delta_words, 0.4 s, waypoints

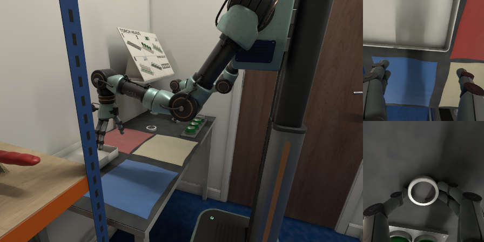R -24 449 1280, 0 100 0, 6 0 100, 57, tips 0 -39 146, 12 35 147, -12 36 147. L -273 341 716, 0 100 0, 32 0 95, 126, tips 0 75 145, 12 -74 147, -12 -74 147. Base. Camera 1216, 1 34 94, 100 -3 0

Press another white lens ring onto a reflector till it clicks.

R right 0 cw 1 tipleft 1 close 17t500510498i500495499m500493499 L right 0 tipaway 0
